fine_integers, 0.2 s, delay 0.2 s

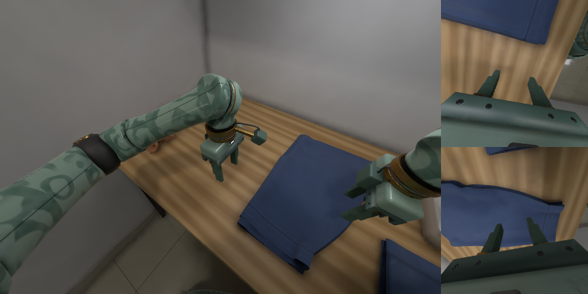R 377 -264 907, 8 10 -99, -90 43 -3, 50. L 451 22 891, -7 -13 -99, -86 50 -1, 60. Base. Head 7 47. Camera 195 9 1258, 67 8 -74, 12 -99 0
37665,-26389,90687,-16169,25527,606,5006,45120,2155,89134,15007,-26155,1172,6008,0,0,0,1199,8282

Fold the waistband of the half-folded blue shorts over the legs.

36444,-25125,90411,-15036,26111,1070,5006,45124,2157,89133,15007,-26155,1175,6008,3,5,1,1199,8282
